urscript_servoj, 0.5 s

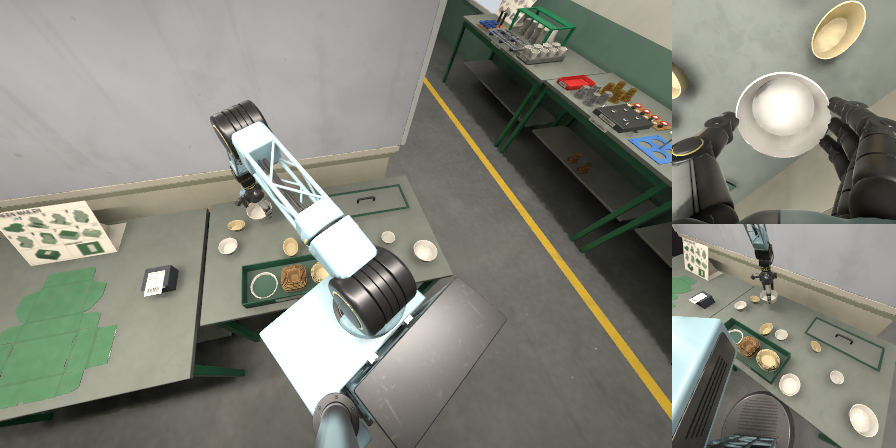R joints 2 74 -2 75 5 30 -18, 836 -42 136, 3 0 -100, 98 19 3, 122, tips 0 -74 176, 30 65 178, 0 72 179, -30 64 178. Torso joints 867. Base. Camera -8 157 1184, 40 -35 -85, -66 -75 0
servoj([0.0295, 1.2891, -0.0413, 1.3048, 0.0856, 0.5202, -0.3070])
rq_move(50)
set_thumb([0.000, -0.074, 0.176])
set_index([0.030, 0.065, 0.178])
set_middle([0.000, 0.072, 0.179])
set_ring([-0.030, 0.064, 0.178])
set_torso([0.867])
set_base([0.000, 0.000, 0.0000])

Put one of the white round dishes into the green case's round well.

servoj([-0.0625, 1.1601, -0.0353, 1.6459, 0.1050, 0.3174, -0.2446])
rq_move(75)
set_thumb([0.000, -0.067, 0.177])
set_index([0.030, 0.060, 0.179])
set_middle([0.000, 0.069, 0.179])
set_ring([-0.030, 0.060, 0.179])
set_base([0.000, 0.000, -0.0001])
